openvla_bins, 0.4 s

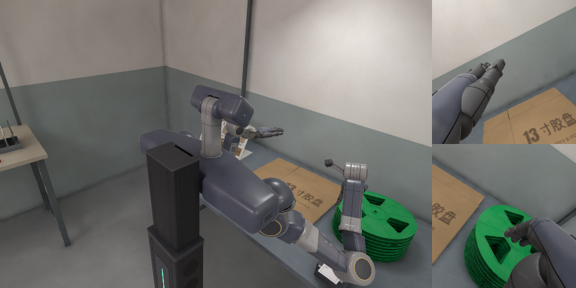R 537 214 1114, -6 80 60, 73 -38 57, 96, tips 15 -12 123, 21 106 124, 4 106 125, -13 107 122, -28 104 102. L 262 13 1289, 45 74 49, -67 65 -36, 30, tips 56 -104 74, 27 -144 97, 4 -153 102, -18 -145 97, -40 -123 85. Base. Camera 996, 2 -89 -46

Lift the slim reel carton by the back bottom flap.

127 128 128 128 128 128 255 128 128 128 128 128 128 128 128 128 128 128 128 128 128 128 127 128 128 128 128 128 79 128 128 128 128 128 128 128 128 128 128 128 128 128 128 128 129 115 130
